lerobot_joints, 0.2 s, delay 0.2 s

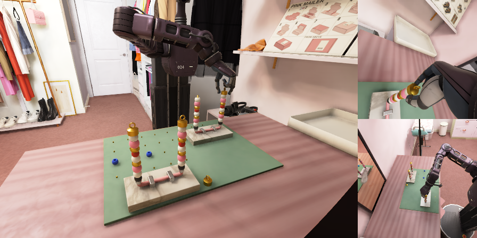R joints 109 36 -108 116 78 -46 37, 469 0 197, 1 0 -100, 65 76 0, 17, tips 14 18 104, 12 58 106, 6 38 63, -8 35 56, -17 33 50. Torso joints 660. Base. Camera 993 -434 370, -83 38 -41, 41 91 1
{"j1.pos": 108.5, "j2.pos": 36.1, "j3.pos": -108.2, "j4.pos": 115.6, "j5.pos": 78.3, "j6.pos": -45.6, "j7.pos": 37.4, "grip.pos": 21, "thumb_x.pos": 14.4, "thumb_y.pos": 18.2, "thumb_z.pos": 104.4, "index_x.pos": 12.2, "index_y.pos": 57.5, "index_z.pos": 106.1, "middle_x.pos": 5.5, "middle_y.pos": 38.0, "middle_z.pos": 62.8, "ring_x.pos": -7.9, "ring_y.pos": 35.1, "ring_z.pos": 55.7, "little_x.pos": -17.4, "little_y.pos": 32.9, "little_z.pos": 50.2, "t1.pos": 659.7, "forward.pos": 0.0, "left.pos": 0.0, "turn_left.pos": 0.0}

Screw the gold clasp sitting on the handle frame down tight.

{"j1.pos": 108.6, "j2.pos": 36.1, "j3.pos": -108.2, "j4.pos": 115.6, "j5.pos": 78.3, "j6.pos": -45.6, "j7.pos": 37.4, "grip.pos": 10, "thumb_x.pos": -2.4, "thumb_y.pos": 24.9, "thumb_z.pos": 104.5, "index_x.pos": 27.5, "index_y.pos": 51.0, "index_z.pos": 106.2, "middle_x.pos": 5.5, "middle_y.pos": 37.5, "middle_z.pos": 62.2, "ring_x.pos": -7.9, "ring_y.pos": 35.2, "ring_z.pos": 55.8, "little_x.pos": -17.1, "little_y.pos": 33.4, "little_z.pos": 49.8, "t1.pos": 659.7, "forward.pos": -0.1, "left.pos": 0.0, "turn_left.pos": 0.0}
